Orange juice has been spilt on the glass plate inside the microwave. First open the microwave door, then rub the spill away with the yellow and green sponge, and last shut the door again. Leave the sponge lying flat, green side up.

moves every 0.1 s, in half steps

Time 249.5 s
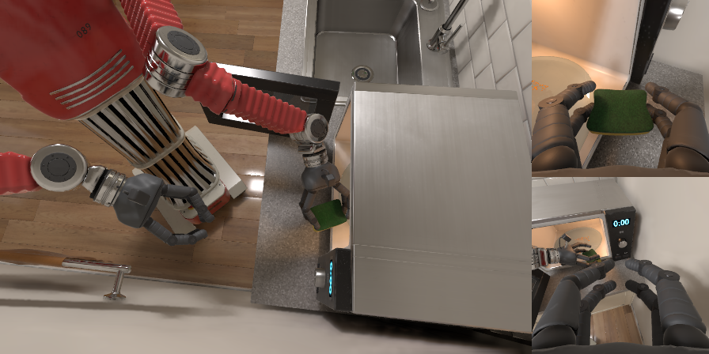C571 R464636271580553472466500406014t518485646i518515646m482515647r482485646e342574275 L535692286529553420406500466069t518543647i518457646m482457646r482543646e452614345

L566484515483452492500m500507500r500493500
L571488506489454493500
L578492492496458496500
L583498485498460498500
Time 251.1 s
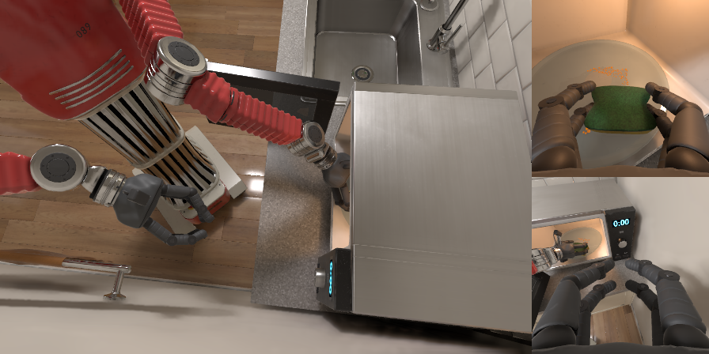C571 R464636271580553472466500406014t518485646i518515646m482515647r482485646e342574275 L559696302571553455447500415069t518543647i518457646m482458647r482543646e451619344

L517500563502478502500
L525500560500478498500
L532500555500478496500m500507499r500491500
L539500544497480492500
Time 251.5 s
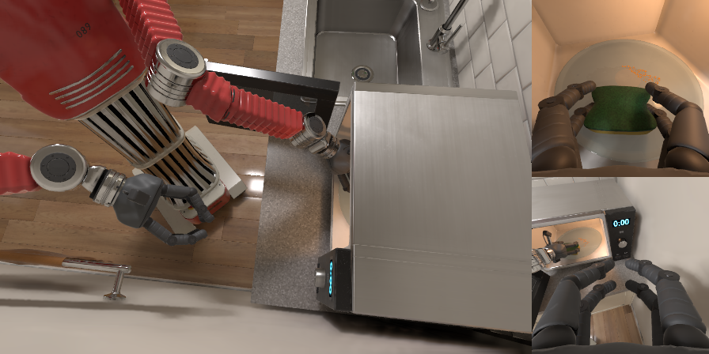C571 R464636271580553472466500406014t518485646i518515646m482515647r482485646e342574275 L564696313578552465459500409069t518543647i518457646m482458647r482543646e450620344

L547500529497482488500
L549500511497486488500
L548500495497492494500
L545500487500496498500
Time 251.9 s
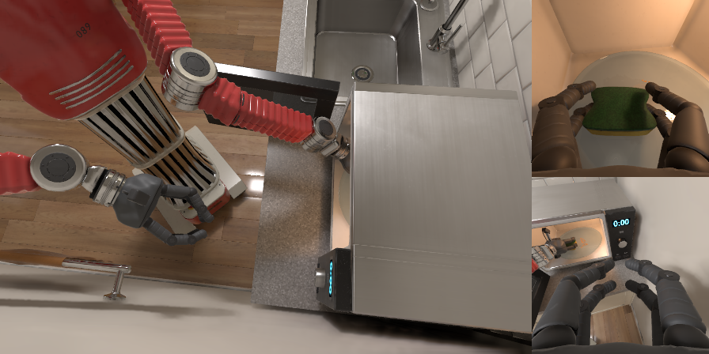C571 R464636271580553472466500406014t518485646i518515646m482515647r482485646e342574275 L576696316584547473469499405069t518543647i518457646m482457646r482542646e454629346

L539500486500498498500m500507500
L527498487500498498500
L513498493
hold
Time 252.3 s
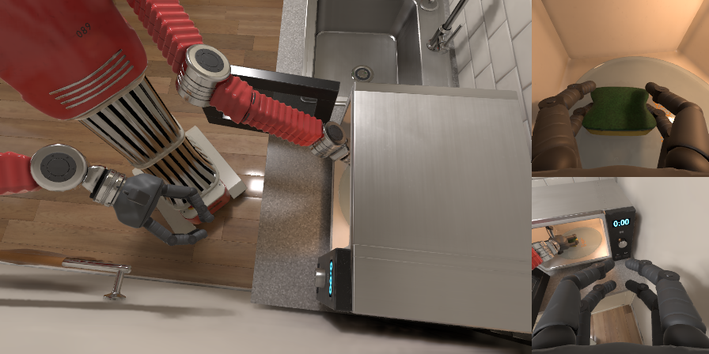C571 R464636271580553472466500406014t518485646i518515646m482515647r482485646e342574275 L581696314585546474471500404069t518543647i518457646m482457646r482542647e461631350

hold
L494498485500506500500
L491500469500512500500m500508500r500493500
L485500455500518500500
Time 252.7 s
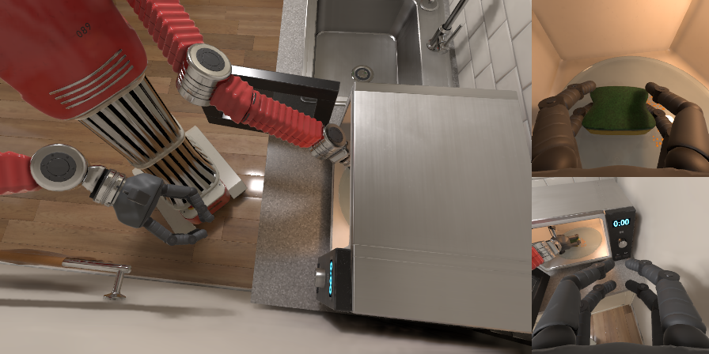C571 R464636271580553472466500406014t518485646i518515646m482515647r482485646e342574275 L579696310583546470466500406069t518543647i518457646m482456646r482541647e461631351

L481500452500520500500
L476498446500522500500m500509500r500494500
L474498442500522500500
L470498443500522500500
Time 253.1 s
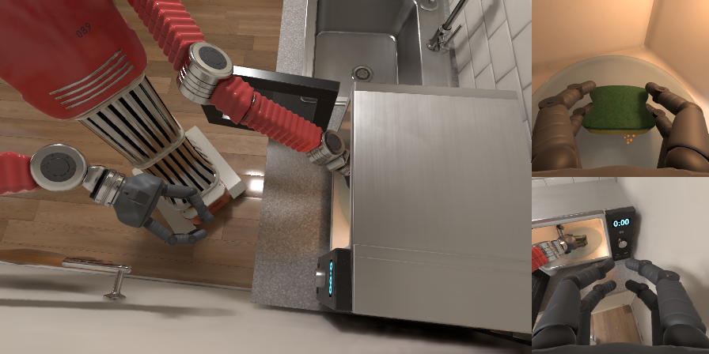C571 R464636271580553472466500406014t518485646i518515646m482515647r482485646e342574275 L575696298578546458452500412069t518543647i518457646m482456647r482542647e462630351

L466498443498524500500m500510500r500494500
L464498450498524500500r500495500
L465498454500522500500e502492500
L469498459500518500500
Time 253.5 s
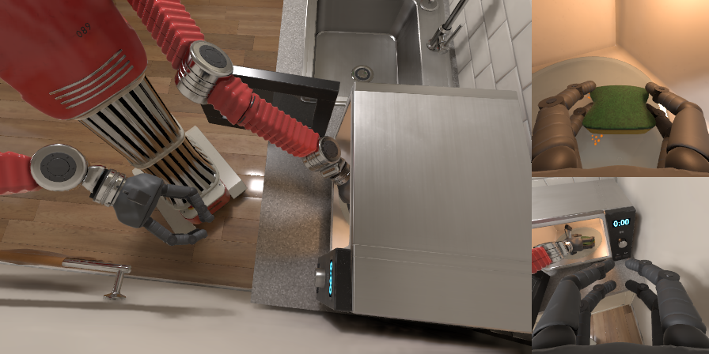C571 R464636271580553472466500406014t518485646i518515646m482515647r482485646e342574275 L568696287570546446439500421069t518543647i518457646m482457647r482542647e462629351

L472498469500516500500m500510500
L473500495500508500500
L474500517500500502500m500510499
L475498533502494504500
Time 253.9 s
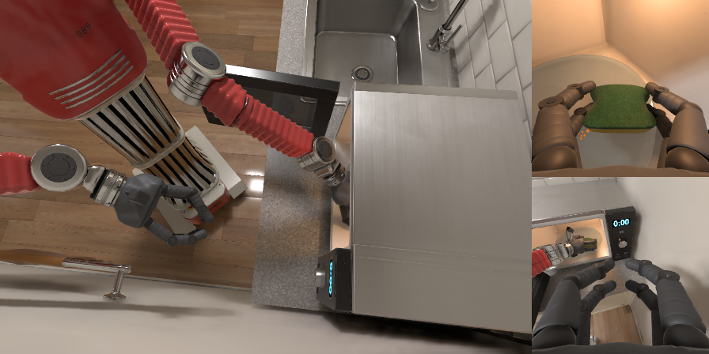C571 R464636271580553472466500406014t518485646i518515646m482515647r482485646e342574275 L563696287568547443436500423069t518543647i518457646m482458647r482543647e458627348

L476496543505492506500
L479498549505490508500r500494499
L482498554507488509500
L490498559505484508500
